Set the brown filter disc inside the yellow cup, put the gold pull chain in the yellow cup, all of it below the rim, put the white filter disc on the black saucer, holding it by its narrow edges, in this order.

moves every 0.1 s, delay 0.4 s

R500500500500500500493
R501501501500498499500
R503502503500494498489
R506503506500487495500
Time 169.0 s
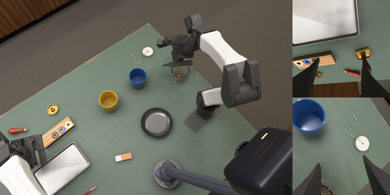C566 R518723399450584522477462590075 L403724292481592533405491470075

R510504510500480492492
R513505515500475490500
R516507518500472488492
R519510518500470487500
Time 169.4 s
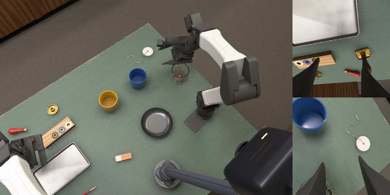C566 R518724400450585520471463588060 L403724292481592533405491470075

R520513517499470487492
R520517513499471488500
R520521509499471488492
R519523504500471488500
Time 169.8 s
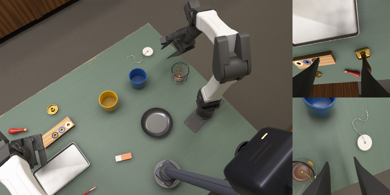C566 R523726406459591505439468573044 L403724292481592533405491470075

R516523498500470487500
R512520493500470488500
R510518491500471488500
R508513493500476490500
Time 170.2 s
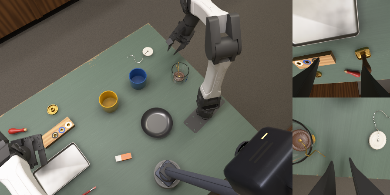C566 R531733410475596491412481544028 L403724292481592533405491470075

R505509495500482493497
R504506497500489496497
hold
R501502498
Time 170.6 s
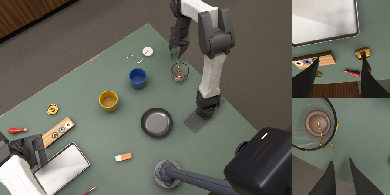C566 R535741408495599486400496508028 L403724292481592533405491470075

hold
hold
hold
R501508496499499499500
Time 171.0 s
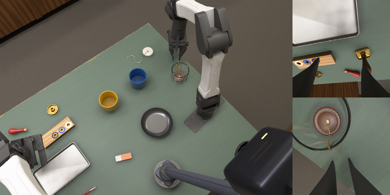C566 R536742407501599486400500495025 L403724292481592533405491470075

R502514493499499498497
R503517491
R503515492
R502513495
R501511497
R500508498
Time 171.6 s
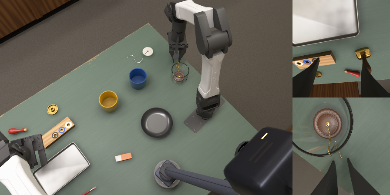C566 R537745405502599485400501495022 L403724292481592533405491470075

R501507498500500499497
R501506498500500499478
hold
hold
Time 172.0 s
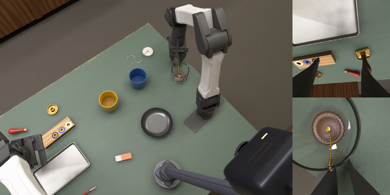C566 R537749404502599485400501495022 L403724292481592533405491470075

hold
R502506498
hold
hold
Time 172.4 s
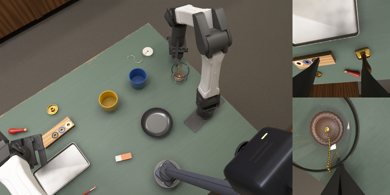C566 R537749404501599486400501495000 L403724292481592533405491470075

R502500499
R501491500
R500475502500499499500
R501460503502499500500
R501449497507497504500
R503445487510495507500
R504447475513494510500
R504451470514493511500
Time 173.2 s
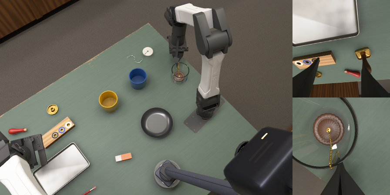C566 R537746403502599484400501495000 L403724292481592533405491470075

R505452470515494512500
R503451476515494512500
R501449483515493512500
R500447492516493512500
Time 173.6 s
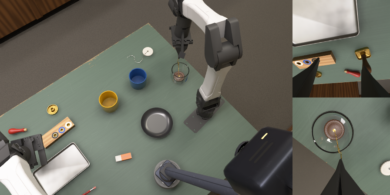C566 R537726400495600496401494489000 L403724292481592533405491470075

R498447498518494513500
R495451498517494513500
R491460494513492512500
R486471492508491510500
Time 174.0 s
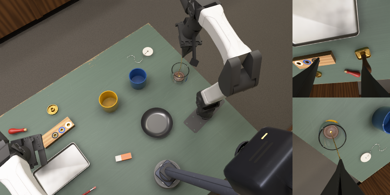C566 R538708391479597515404482479000 L403724292481592533405491470075

R480483489502489508500
R474492487498487507500
R466496484499486508500
R460496481502488509500
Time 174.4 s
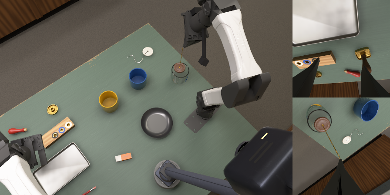C566 R537690390462587532410473466000 L403724292481592533405491470075

R454497479506490510500
R452498476508491511500
R451499475510492512500
R451499475510492513500
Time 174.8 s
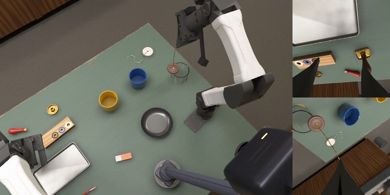C566 R527686386450582526419465453000 L403724292481592533405491470075

R449498475510492513500
R448498475509493511500
R447497475507495509500
R449497475504497506500
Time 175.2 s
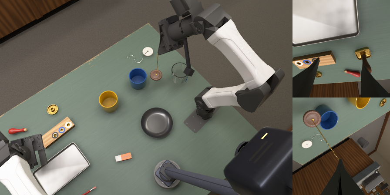C566 R510685378437573526430461440000 L403724292481592533405491470075

R450499476
R453500477500499502500
R458498480
R464497484
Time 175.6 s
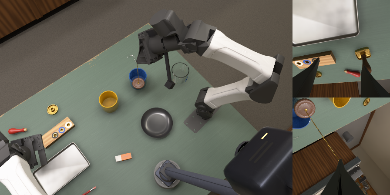C566 R491685369425560528441460430000 L403724292481592533405491470075

R469496487
R474497490
R482497493
R488497496
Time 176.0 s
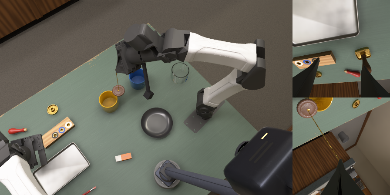C566 R473686361424559528443460428000 L403724292481592533405491470075

R492496498
hold
hold
hold
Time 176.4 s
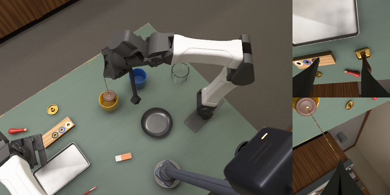C566 R464686357424559527443460428000 L403724292481592533405491470075

R497498499
R496503499
R496512498502501500500
R497521498504502497500
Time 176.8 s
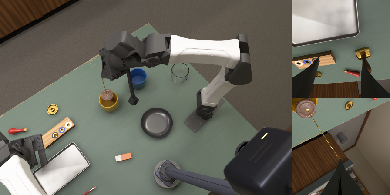C566 R463686357424559527443460428000 L403724292481592533405491470075

R497530497506504494500
R497538498508505491500
R497547498509506489500
R498552499510506488500
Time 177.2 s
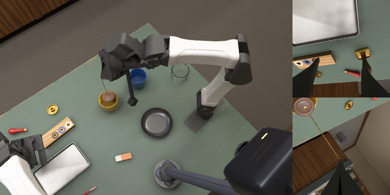C566 R462688356424559528443461428000 L403724292481592533405491470075

R498557501510506488500
R497557502510506489500
R496552503509506489500
R496545503508505490500
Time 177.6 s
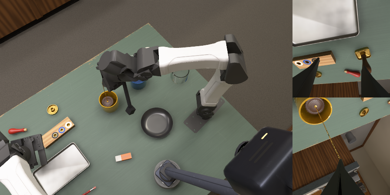C566 R462702355433564538435475428000 L403724292481592533405491470075

R497533502506504493500
R497521502504502497516
R497510501
hold
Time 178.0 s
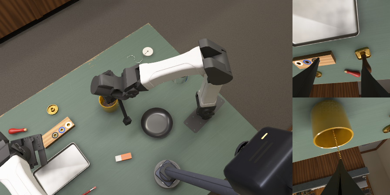C566 R461723356447568551427494432000 L403724292481592533405491470075

R500503500
hold
hold
hold
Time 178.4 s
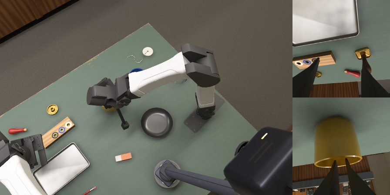C566 R460732357453569556425503434016 L403724292481592533405491470075

R502498503500501499500
R504492507500502499500
R509483515500503499500
R514475525499504500500
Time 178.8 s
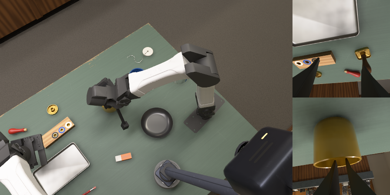C566 R460732356453569556425502434016 L403724292481592533405491470075

R521474538499505501500
R526479545498506501504
R531490549498506499500
R532499548498505498512
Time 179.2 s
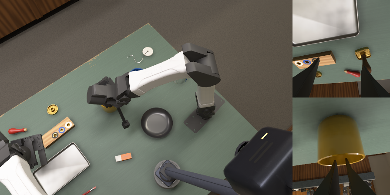C566 R462731359456570557424504435016 L403724292481592533405491470075

R534505548499504498500
R534507549499505498509
R532509550499505499500
R530511550498505499510
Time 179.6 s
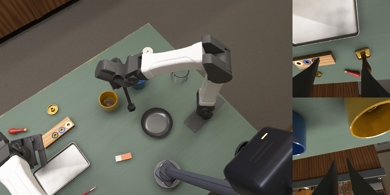C566 R471722375459570559419502441020 L403724292481592533405491470075

R530515549498505499500
R530517548499505499510
R529522545499505499500
R527526542498505499510
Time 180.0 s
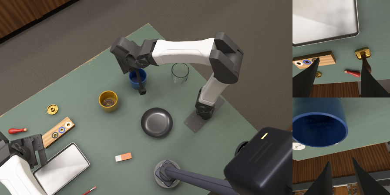C566 R484725394465572560415504447039 L403724292481592533405491470075

R524527535498505498500
R520525528499505498503
R514520518499504499500
R509514511499503499500
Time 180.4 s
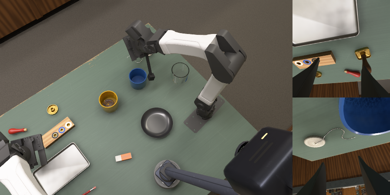C566 R495731412470573561412503453059 L403724292481592533405491470075

R505508505
hold
hold
R502507500
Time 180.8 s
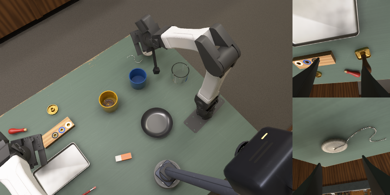C566 R502740423475574562409504458072 L403724292481592533405491470075

R502512499500500500497
R502515499500501500500
R502514500
R502512501500501501500
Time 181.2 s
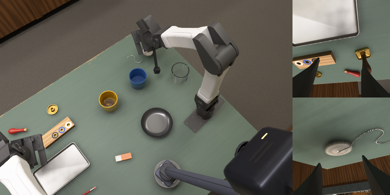C566 R503741424476575562409504460072 L403724292481592533405491470075

R501510500500500501497
R501508500
R501508500
R501508499499501500480
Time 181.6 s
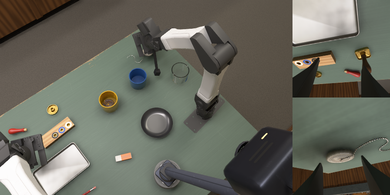C566 R504745424477575562408504460069 L403724292481592533405491470075

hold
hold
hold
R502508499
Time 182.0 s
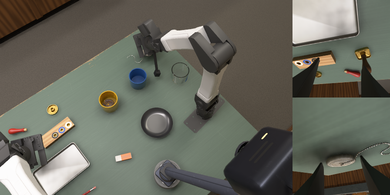C566 R504747424476574562408504460066 L403724292481592533405491470075

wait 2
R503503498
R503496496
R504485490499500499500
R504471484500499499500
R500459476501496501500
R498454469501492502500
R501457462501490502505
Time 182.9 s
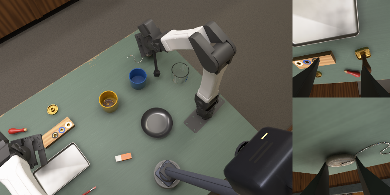C566 R504746424475574562408503460049 L403724292481592533405491470075

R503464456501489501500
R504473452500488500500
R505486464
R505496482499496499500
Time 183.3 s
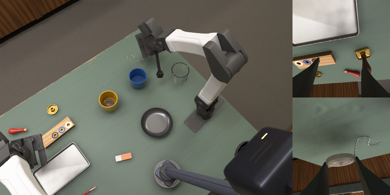C566 R505735415473575560411504455050 L403724292481592533405491470075

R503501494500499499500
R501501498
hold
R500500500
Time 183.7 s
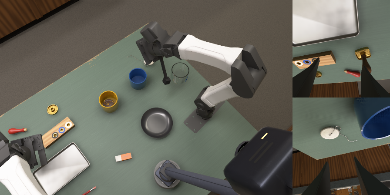C566 R505723399464574556417503444045 L403724292481592533405491470075

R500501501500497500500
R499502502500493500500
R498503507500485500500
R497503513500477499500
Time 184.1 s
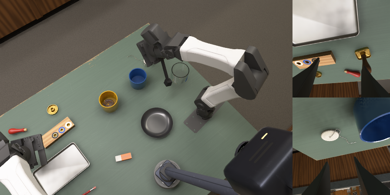C566 R506723398464575556418503443045 L403724292481592533405491470075

R496504517500470499500
R495505520500466498507
R495506521500465499500
R495509520501465499506
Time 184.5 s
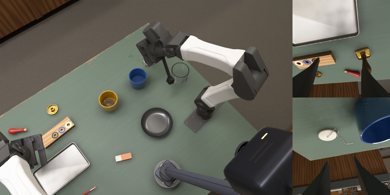C566 R505724400457575551426503433045 L403724292481592533405491470075

R497515516501465499500
R499520512500464499506
R500523509499464499500
R501524506500465498506
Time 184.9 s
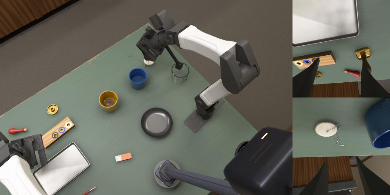C566 R504727407441576528462504408058 L403724292481592533405491470075

R501523503500466498500
R501520500500467498500
R500515500499472499500
R500510499499480500500
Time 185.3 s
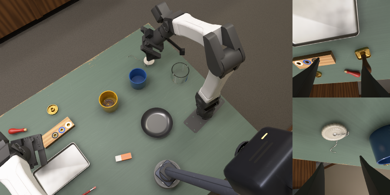C566 R503734411436577498509505401070 L403724292481592533405491470075

R500506500500488500500
hold
hold
hold
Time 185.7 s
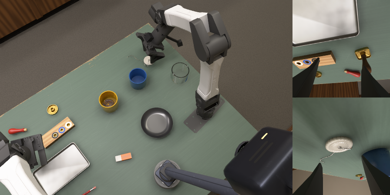C566 R504741411443578474547505412070 L403724292481592533405491470075

R501506500
R502511500500500501500
R503515499
R503515499500500501497
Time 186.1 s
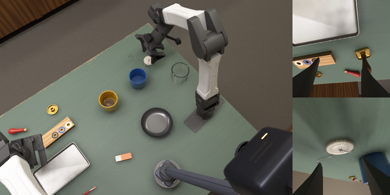C566 R504742411445578470553505416070 L403724292481592533405491470075

R502513499
R501510499
R500508499
R500507499
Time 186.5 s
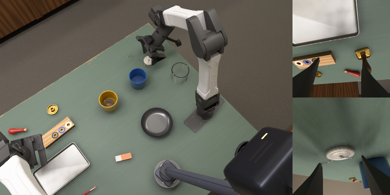C566 R504746411445578471553506415070 L403724292481592533405491470075

R501507500500501501478
hold
R498507502
R498508502501499500500
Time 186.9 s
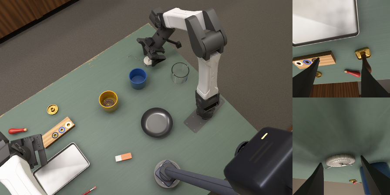C566 R504748411445578471553506416067 L403724292481592533405491470075

R499507503501499500496
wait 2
R499502501
R499496499
R500484494
R500469487501497500500
R500458479502494501500
R502454471502491501500
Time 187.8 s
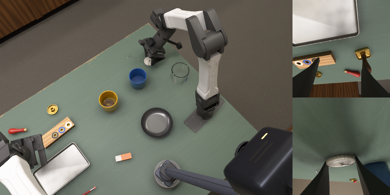C566 R505748410444577470552505415048 L403724292481592533405491470075

R504458462501489500500
R504464457501487500500
R505471453501487500500
R506478450501487500500
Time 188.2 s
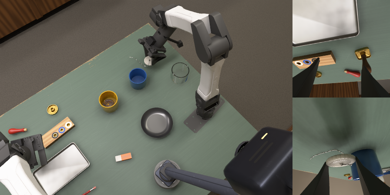C566 R505737404445577468557506418048 L403724292481592533405491470075

R507485446500487500500
R506491445500486500500
R505497444500487500500
R504503444500487500500
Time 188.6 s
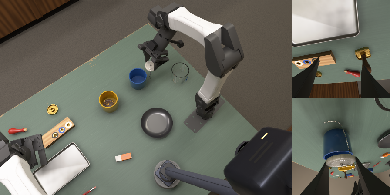C566 R506724387451578460569506428048 L403724292481592533405491470075

R506510445500487500500
R507516446500487500500
R507522450500487500500
R506527454500487500500
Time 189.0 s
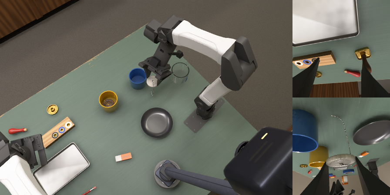C566 R507721367459578452580507441048 L403724292481592533405491470075

R505530462500488500500
R505530469500489500500
R504527478500492500500
R502523485500495500500
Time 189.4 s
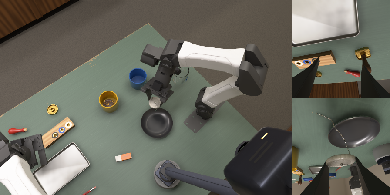C566 R509728347468578446589506456048 L403724292481592533405491470075

R501518491
R501512495
R501506497
R500503499
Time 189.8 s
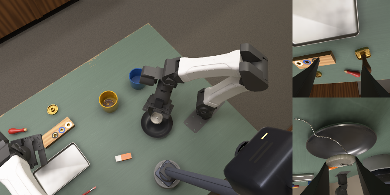C566 R510739336474578442594507467048 L403724292481592533405491470075

hold
hold
R497505498500499500500
R494508498500498500500
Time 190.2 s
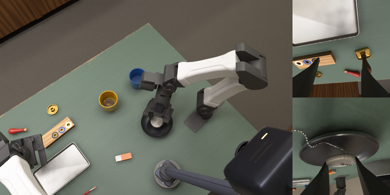C566 R510742334475578442595506468048 L403724292481592533405491470075

R493510498
R494509498
R496507498
R498506499
hold
